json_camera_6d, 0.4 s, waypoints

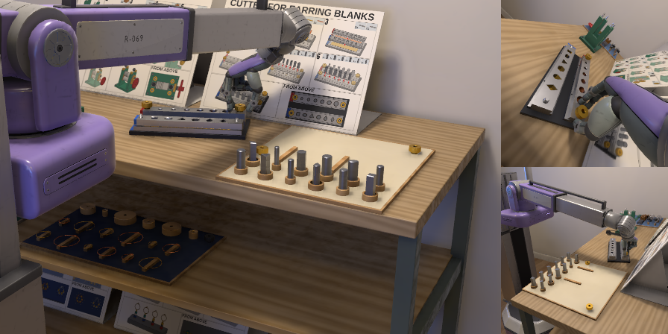R -24 -146 1926, -5 92 38, -94 -16 28, 30, tips 15 25 122, 24 70 123, 6 70 123, -9 31 78, -18 33 70. Base. Camera 626, 1 -93 -37
{"arm": {"position": [-0.024, -0.146, 1.926], "rotation": [-0.325, 0.347, -0.880, -0.945, -0.164, 0.284], "gripper": 0.030, "thumb": [0.015, 0.025, 0.122], "index": [0.024, 0.070, 0.123], "middle": [0.006, 0.070, 0.123], "ring": [-0.009, 0.031, 0.078], "little": [-0.018, 0.033, 0.070]}, "base": [0.000, 0.000, 0.000]}

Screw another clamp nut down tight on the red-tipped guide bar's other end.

{"arm": {"position": [-0.025, -0.146, 1.926], "rotation": [-0.332, 0.341, -0.879, -0.942, -0.162, 0.293], "gripper": 0.023, "thumb": [0.015, 0.030, 0.122], "index": [0.024, 0.064, 0.123], "middle": [0.006, 0.066, 0.123], "ring": [-0.009, 0.031, 0.078], "little": [-0.018, 0.033, 0.071]}, "base": [0.000, 0.000, 0.000]}
